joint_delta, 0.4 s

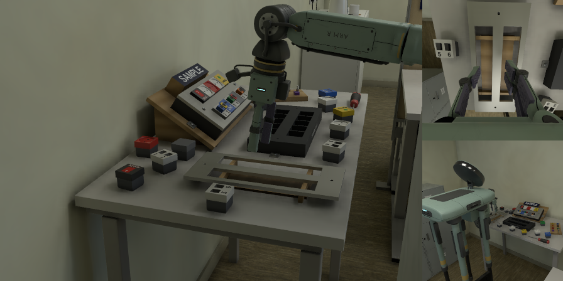R joints -78 101 84 92 80 88 -13, 721 279 109, 14 -1 -99, -3 -100 0, 50. Torso joints 618. Base. Camera 528 1223 464, 28 -89 -35, -96 -29 -1

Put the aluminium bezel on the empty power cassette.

R498491501506513479498500
